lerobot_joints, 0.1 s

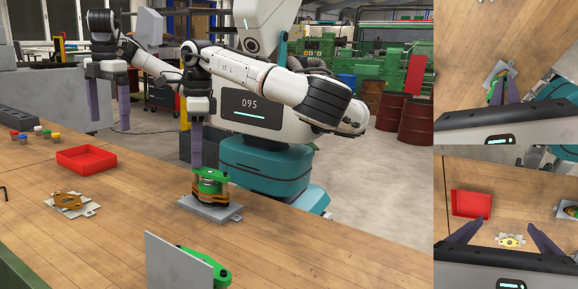R joints 136 55 -108 102 -61 105 -134, 400 -291 177, 0 0 -100, 1 100 0, 128. L joints 106 10 -78 100 108 -102 -133, 349 -17 113, 0 0 -100, -72 -69 0, 9. Torso joints 252. Base. Camera 934 496 418, -75 -58 -32, -62 79 2
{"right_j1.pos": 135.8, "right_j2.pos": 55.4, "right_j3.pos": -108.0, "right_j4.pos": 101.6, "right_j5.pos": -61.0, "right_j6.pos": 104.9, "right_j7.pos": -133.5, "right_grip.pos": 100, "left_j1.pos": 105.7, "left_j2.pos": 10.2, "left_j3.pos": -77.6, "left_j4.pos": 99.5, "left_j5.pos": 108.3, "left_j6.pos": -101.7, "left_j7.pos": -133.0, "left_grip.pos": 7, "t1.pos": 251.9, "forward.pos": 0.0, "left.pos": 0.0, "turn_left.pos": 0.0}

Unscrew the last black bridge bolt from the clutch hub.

{"right_j1.pos": 135.8, "right_j2.pos": 55.4, "right_j3.pos": -108.0, "right_j4.pos": 101.6, "right_j5.pos": -61.0, "right_j6.pos": 104.9, "right_j7.pos": -133.5, "right_grip.pos": 100, "left_j1.pos": 106.5, "left_j2.pos": 10.3, "left_j3.pos": -78.4, "left_j4.pos": 99.6, "left_j5.pos": 108.9, "left_j6.pos": -101.0, "left_j7.pos": -122.3, "left_grip.pos": 0, "t1.pos": 251.9, "forward.pos": 0.0, "left.pos": 0.0, "turn_left.pos": 0.0}
